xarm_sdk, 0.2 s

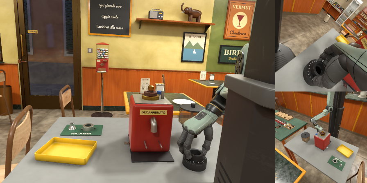R 341 57 54, 0 0 -100, -38 92 0, 51, tips 19 20 149, 31 90 150, 8 90 150, -14 52 67. Camera -325 216 418, 97 11 -21, 12 -99 5
arm.set_servo_cartesian([341.3, 56.6, 53.6, 179.9, 0.0, -157.5])
arm.set_gripper_position(373)
arm.move_thumb(19.4, 20.1, 148.6)
arm.move_index(31.3, 89.6, 149.9)
arm.move_middle(7.8, 89.9, 150.2)
arm.move_ring(-13.5, 51.6, 67.1)

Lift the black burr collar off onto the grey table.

arm.set_servo_cartesian([341.6, 56.4, 51.0, 180.0, 0.2, -157.6])
arm.set_gripper_position(378)
arm.move_thumb(19.5, 20.1, 148.6)
arm.move_index(31.1, 90.3, 150.2)
arm.move_middle(8.0, 90.5, 150.1)
arm.move_ring(-13.5, 50.9, 67.6)
